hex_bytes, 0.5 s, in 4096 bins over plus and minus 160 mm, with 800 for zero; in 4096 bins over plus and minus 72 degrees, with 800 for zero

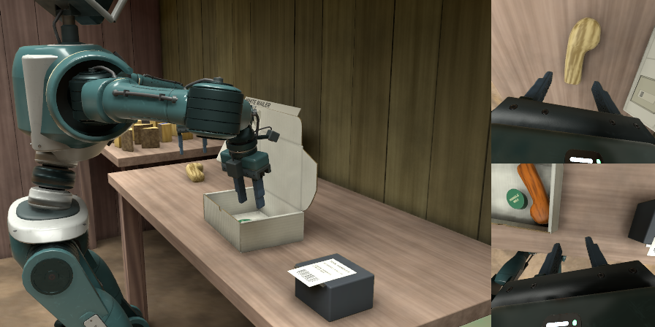R 8 382 1151, 14 98 16, 72 1 -69, 46. L -201 432 1891, 2 100 0, 97 -2 22, 76. Base. Camera 543, 0 25 97, 100 1 0

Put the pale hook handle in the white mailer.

8008008008008008009538A37E78E28117F87B9503800800800
